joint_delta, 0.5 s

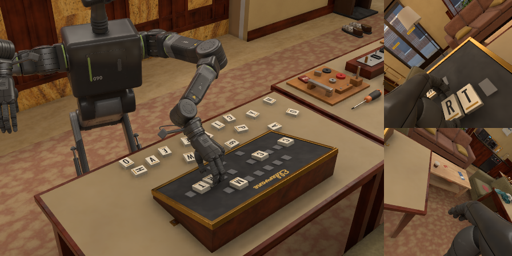R joints 125 89 -82 132 -95 93 -130, 368 -360 216, -1 0 -100, 99 -15 -1, 96, tips 15 -12 123, 21 106 124, 4 106 125, -13 107 122, -28 104 102. L joints 109 23 -113 72 52 -60 84, 725 176 85, 24 10 -97, -92 -30 -26, 40, tips 15 -18 124, 24 -73 125, 6 -73 125, -10 -43 56, -22 -42 50. Torso joints 206. Base. Camera 1721 -274 996, -78 30 -55, 36 93 0

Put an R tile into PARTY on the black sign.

R500498500499499500500500 L491499500492494506502486t501479496i499510498m500511497r500500500l500500500 B500500500
